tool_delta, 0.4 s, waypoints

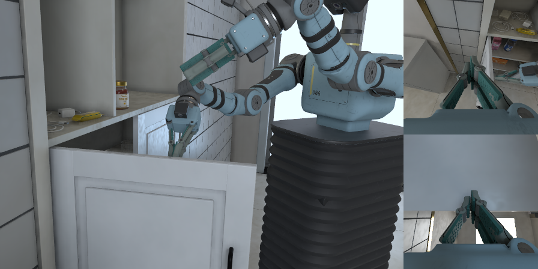R -56 252 813, -14 65 -75, 98 0 -18, 1. L -15 39 665, -80 59 5, 6 0 100, 0. Camera 1148, 1 23 97, 100 -4 0

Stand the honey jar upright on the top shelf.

R524454443515499513539 L500501500500500500500
